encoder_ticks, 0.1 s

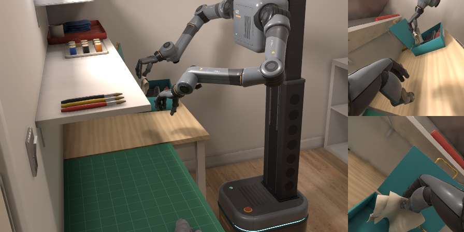R joints 25 81 -63 106 -20 -35 111, 600 -336 965, 42 -4 -91, 91 -6 42, 0, tips 16 37 125, 24 52 125, 6 53 127, -13 48 121. L joints 22 50 -38 103 76 -41 -30, 566 120 919, 12 -23 -97, -48 84 -26, 40, tips 17 -18 123, 26 -75 125, 6 -75 125, -15 -76 121. Torso joints 757. Base. Camera 957 1779 1581, -23 -90 -38, -96 27 -6
2338,2969,1326,3255,1822,1655,3306,0,16,37,125,24,52,125,6,53,127,-13,48,121,2303,2612,1618,3225,2918,1579,1703,40,17,-18,123,26,-75,125,6,-75,125,-15,-76,121,757,0,0,2048

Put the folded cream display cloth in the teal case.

2317,2927,1344,3208,1754,1660,3338,0,20,69,111,23,34,117,6,39,120,-13,48,121,2303,2612,1618,3225,2919,1579,1702,40,17,-18,123,26,-75,125,6,-75,125,-15,-75,121,757,0,0,2048
